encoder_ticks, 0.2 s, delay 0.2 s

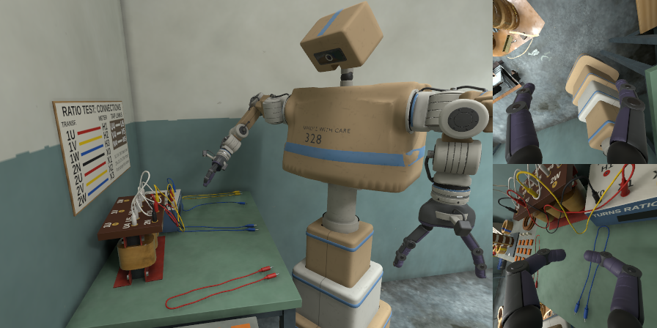R joints 79 131 -124 133 -2 -3 -156, 242 -490 188, 77 8 -63, -41 -70 -59, 25, tips 0 -21 130, 0 21 131. L joints 102 60 -104 141 -83 0 -72, 251 330 182, 0 0 -100, 47 -88 0, 126, tips 0 75 146, 0 -74 147. Torso joints 533. Base. Camera 880 400 531, -69 -69 -23, -70 71 -3
2949,3542,634,3563,2024,2014,270,25,0,-21,130,0,21,131,3206,2735,867,3654,1102,2052,1233,126,0,75,146,0,-74,147,533,0,0,2048

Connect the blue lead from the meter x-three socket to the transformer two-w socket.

2786,3542,748,3460,1880,2173,373,26,0,-22,130,0,22,131,3209,2735,868,3655,1100,2055,1234,126,0,75,146,0,-74,147,532,0,0,2048
